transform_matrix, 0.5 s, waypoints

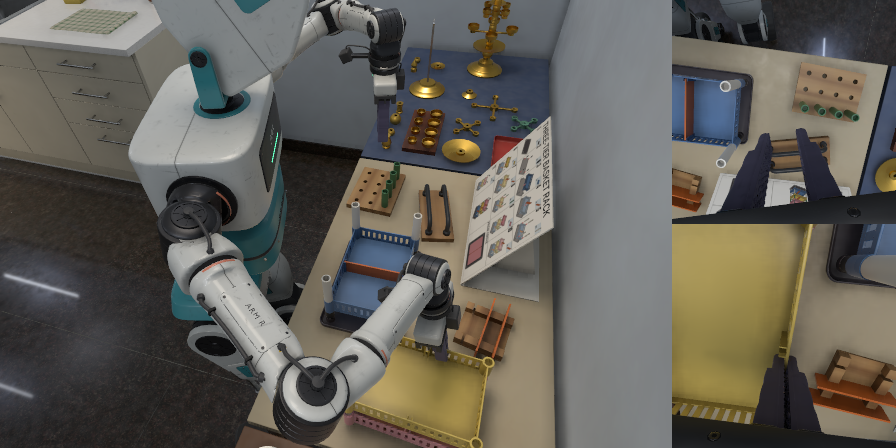R 477 -255 107, 20 -6 -98, 32 95 1, 2. L 369 220 323, 0 1 -100, 0 100 1, 30. Base. Camera 316 -692 969, -6 68 -73, 100 3 -5
right matrix: -0.926 0.321 0.201 0.477 0.315 0.947 -0.060 -0.255 -0.210 0.008 -0.978 0.107; gripper: 0.002
left matrix: -1.000 -0.001 -0.001 0.369 -0.001 1.000 0.006 0.220 0.001 0.006 -1.000 0.323; gripper: 0.030
base: 0.000 0.000 0.000

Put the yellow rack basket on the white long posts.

right matrix: -0.850 0.493 0.185 0.470 0.482 0.870 -0.103 -0.232 -0.212 0.002 -0.977 0.219; gripper: 0.000
left matrix: -1.000 -0.001 0.000 0.369 -0.001 1.000 0.006 0.220 0.000 0.006 -1.000 0.323
